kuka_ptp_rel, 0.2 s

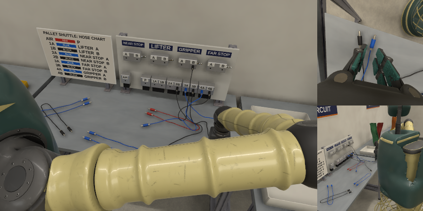R joints 117 54 33 107 -83 -53 -163, 678 -397 840, 0 0 -100, -43 90 0, 28. Torso joints 688. Base. Camera 3 -553 1665, 63 43 -65, 59 -81 3

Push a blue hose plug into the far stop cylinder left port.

PTP_REL {A1 -0.72, A2 -0.27, A3 -0.18, A4 -0.27, A5 -0.28, A6 0.74, A7 -0.12}
